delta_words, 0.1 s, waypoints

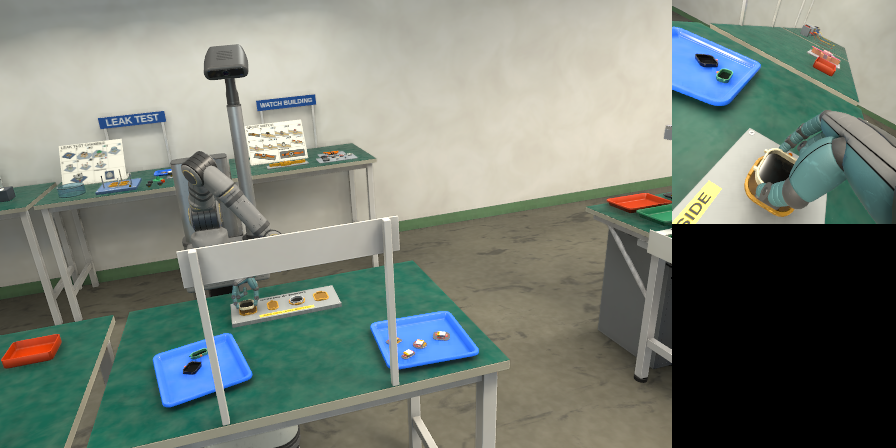R -343 735 1363, 6 93 -37, -97 -3 -22, 27, tips 13 12 104, 13 65 105, 5 38 53. Base. Camera 777, -3 34 94, 100 9 0

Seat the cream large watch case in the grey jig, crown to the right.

R right 0 close 15t501512498i501489498m500500500 B500500500
